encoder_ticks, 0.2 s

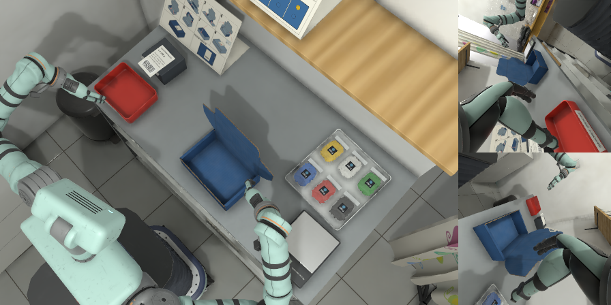R joints 55 52 -4 115 123 -112 -6, 489 -187 254, 45 1 -89, 1 100 1, 77, tips 12 -5 105, 18 84 106, 4 84 105. L joints -17 71 54 119 143 -102 -30, 338 436 210, 35 9 -93, -31 95 -3, 76, tips 12 5 105, 18 -84 106, 3 -84 105. Torso joints 210. Base. Camera 253 -361 1511, 20 25 -95, 73 -69 -3
2672,2643,2000,3357,3446,772,1984,77,12,-5,105,18,84,106,4,84,105,1856,2851,2660,3407,3677,892,1704,76,12,5,105,18,-84,106,3,-84,105,210,0,0,2048

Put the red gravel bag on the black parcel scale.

2662,2645,2011,3353,3451,772,1974,77,13,-6,104,18,84,106,4,84,105,1858,2858,2659,3417,3672,899,1713,76,12,5,105,18,-84,106,3,-83,105,210,5,-30,2053
